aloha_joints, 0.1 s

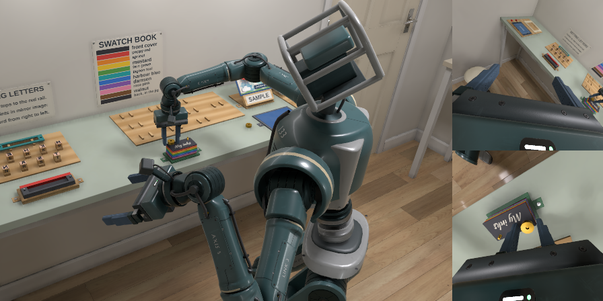R joints 97 29 -107 72 -80 79 -90, 561 -181 63, -1 -1 -100, 75 67 -1, 36. L joints -15 62 66 136 77 -86 -149, 367 429 315, 88 0 -48, 9 -98 17, 110. Torso joints 377. Base. Camera -64 1063 934, 26 -80 -54, -93 -36 7
[-0.265, 1.074, 1.147, 2.373, 1.337, -1.497, -2.607, 1.00, 1.685, 0.502, -1.870, 1.265, -1.401, 1.383, -1.568, 0.33, 0.377, 0.000, 0.000, 0.000]

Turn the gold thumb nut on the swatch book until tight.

[-0.265, 1.074, 1.147, 2.374, 1.337, -1.498, -2.607, 1.00, 1.666, 0.505, -1.838, 1.260, -1.418, 1.403, -2.024, 0.33, 0.377, 0.000, 0.000, 0.000]
